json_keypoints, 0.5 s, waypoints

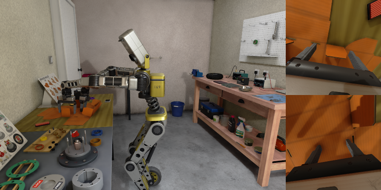R 554 -49 16, 18 0 -98, 1 -100 0, 80. L 617 114 47, 8 0 -100, 100 1 8, 104. Base. Camera -22 1437 514, 4 -97 -24, -100 -4 -1
{"right": {"points": [532.1, -49.1, 134.1, 553.5, 0.8, 16.1, 554.7, -98.8, 16.2]}, "left": {"points": [607.4, 114.4, 166.4, 678.7, 114.4, 51.5, 554.7, 113.3, 41.9]}, "base": [0.0, 0.0, 0.000]}

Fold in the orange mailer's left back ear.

{"right": {"points": [532.7, -49.3, 109.4, 553.1, -0.2, -9.3, 553.8, -100.4, -8.3]}, "left": {"points": [610.5, 114.5, 163.3, 681.4, 114.7, 48.2, 557.3, 113.5, 39.0]}, "base": [0.1, 0.1, 0.000]}
